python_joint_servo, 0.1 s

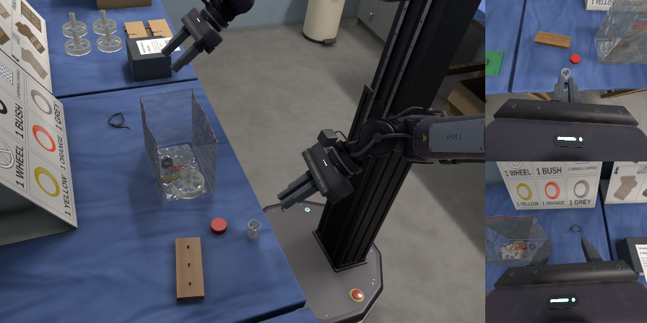R joints 63 61 -132 122 42 -51 -109, 422 -199 186, 76 6 -65, 8 -100 0, 60. L joints 29 59 -122 114 65 -38 -129, 297 215 105, 72 -8 -69, -11 -99 0, 8. Torso joints 916. Base. Camera 613 687 748, -29 -65 -70, -94 34 8
right.servo_j([1.101, 1.060, -2.302, 2.125, 0.730, -0.898, -1.900])
right.gripper.move(0.060)
left.servo_j([0.498, 1.034, -2.132, 1.993, 1.133, -0.656, -2.244])
left.gripper.move(0.008)
torso.move(0.916)
base.move(0.000, 0.000, 0.000)

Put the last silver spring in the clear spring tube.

right.servo_j([1.101, 1.060, -2.302, 2.125, 0.729, -0.897, -1.900])
left.servo_j([0.518, 1.027, -2.112, 1.974, 1.082, -0.672, -2.208])
left.gripper.move(0.000)
